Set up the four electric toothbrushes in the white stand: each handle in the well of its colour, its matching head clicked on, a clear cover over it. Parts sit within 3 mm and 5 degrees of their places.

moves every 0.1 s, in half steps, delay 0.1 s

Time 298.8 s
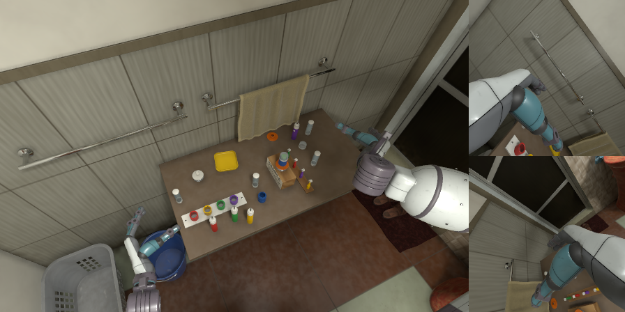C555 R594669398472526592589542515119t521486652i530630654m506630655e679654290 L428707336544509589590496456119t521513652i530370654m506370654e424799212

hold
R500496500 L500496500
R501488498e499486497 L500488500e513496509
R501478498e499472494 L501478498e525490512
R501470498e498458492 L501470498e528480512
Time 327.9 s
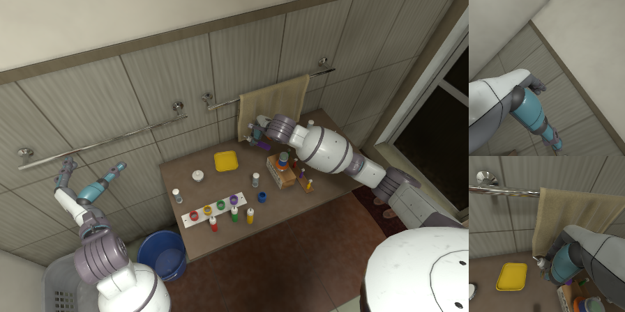C555 R507719430457590503513502599008t520538654i523577656m509556578e632708359 L400643348511509599599497489119t521513652i530370654m506370654e456737242

R471478439505498539500
R472486438503496538500
R474494436504496537500
R474502436505496539500
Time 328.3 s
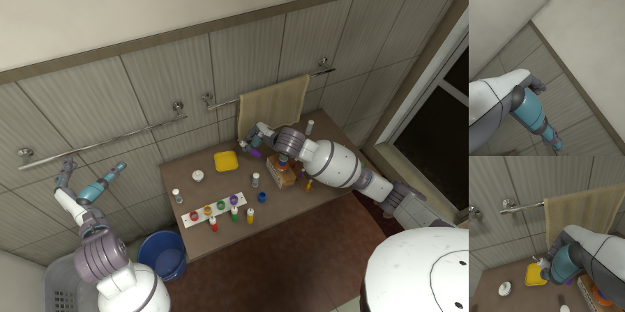C555 R500714417434575504509503600008t520538654i523577656m509556578e637717349 L400643348511509599599497489119t521513652i530370654m506370654e456737242

R475514434505496539500
R477522434505496539500e523558416
R479532432505496539500e518558406
R480542433505496539500e513562393
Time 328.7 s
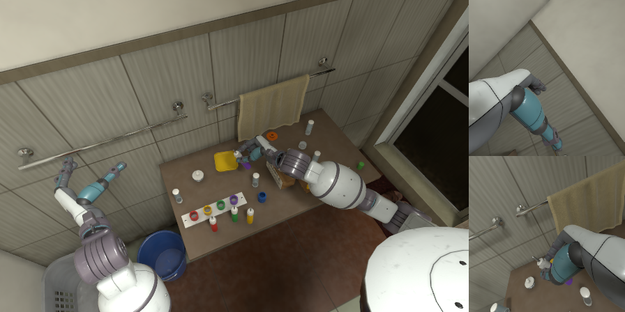C555 R495716403416553504506502600008t520538654i523577656m509556578e642729332 L400643348511509599599497489119t521513652i530370654m506370654e456737242

R483552433506498538500e506562381
R485562434504498537500
R489564442505498532500
R492564451504498527500t503524492
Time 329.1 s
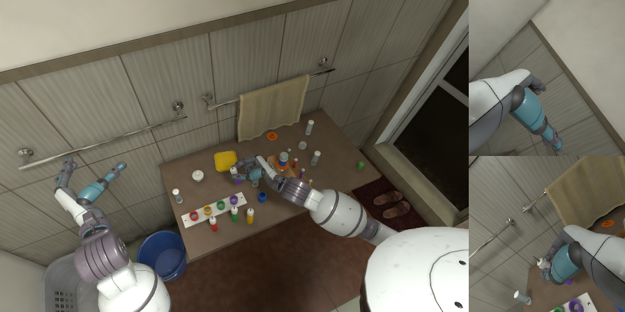C555 R491725390404529503503500600008t520538654i523577656m509556578e642741307 L400643348511509599599497489119t521513652i530370654m506370654e456737242

R494558462501498520500
R496550473500498514500
R499536484502500508500
R500526493
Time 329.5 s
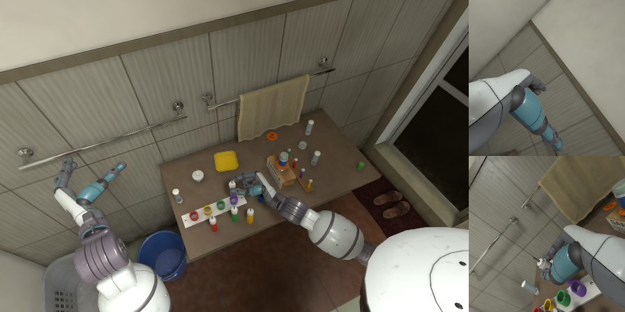C555 R490736383401517502502499600008t519538653i523577656m509556578e639745293 L400643348511509599599497489119t521513652i530370654m506370654e456737242

hold
R500504500
hold
hold
R505500506494500505500
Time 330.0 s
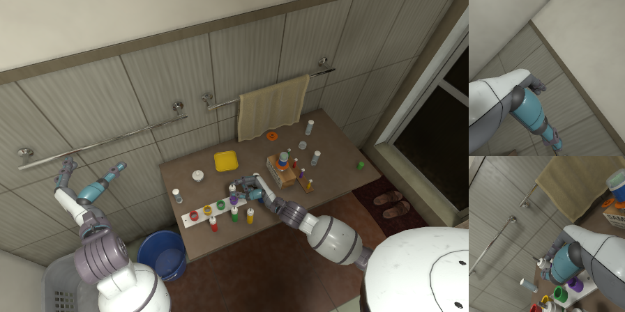C555 R490738382401516503502498600008t519538653i523577656m509556578e639746292 L400643348511509599599497489119t521513652i530370654m506370654e456737242

R509502511490500510500
R508504510493500507500
R502504504
R500506500
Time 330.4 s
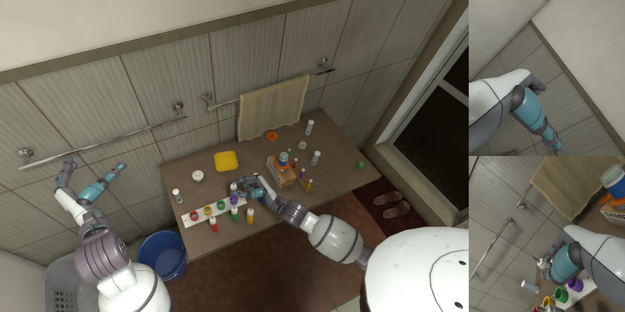C555 R491739384401511502502503600008t519538653i523577656m509556578e640746292 L400643348511509599599497489119t521513652i530370654m506370654e456737242

R499512497
R500516500
R500518500
R500522500
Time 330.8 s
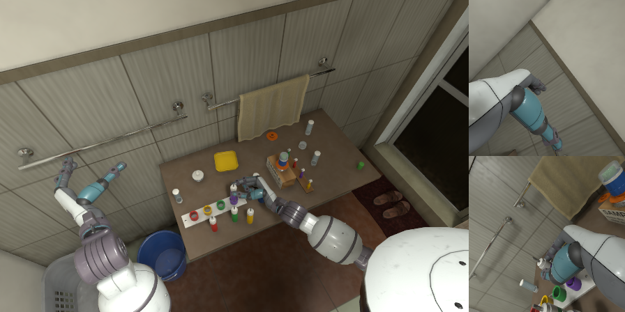C555 R491742384401512502502503600008t519538653i523577656m509556578e639746291 L400643348511509599599497489119t521513652i530370654m506370654e456737242

R500526500
R500522500
R500518500
R500514500
